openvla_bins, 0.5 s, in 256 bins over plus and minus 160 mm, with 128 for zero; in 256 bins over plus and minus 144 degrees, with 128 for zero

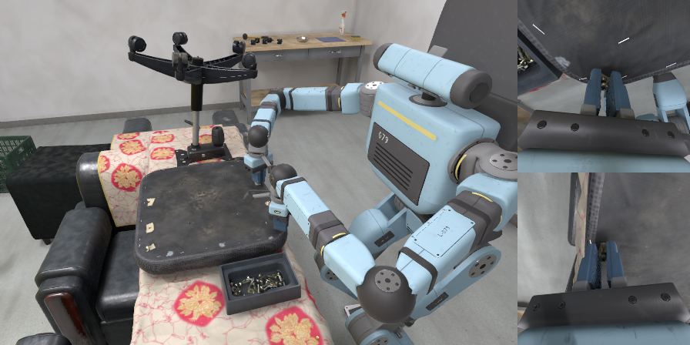R 0 22 1199, 1 85 53, -79 33 -52, 11. L 69 159 993, 0 84 54, 34 -51 79, 11. Camera 753, 0 -84 -54

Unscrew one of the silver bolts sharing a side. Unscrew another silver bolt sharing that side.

128 127 127 128 80 98 0 128 126 127 128 80 97 1
